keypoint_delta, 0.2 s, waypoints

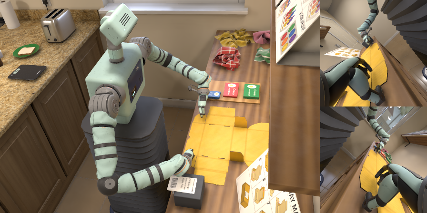R 11 1152 962, 12 96 24, 41 -26 87, 28, tips 13 11 91, 13 68 91, 6 37 63. L 100 1152 1282, -2 97 -26, 9 26 96, 29, tips 13 -11 91, 13 -67 91, 6 -36 63. Base. Camera 1162, -7 64 77, 99 11 0

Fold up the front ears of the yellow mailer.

R501505506499499499500499499t500500500i500500500m500500500 L498505495499500495500502504i500500500m500500500
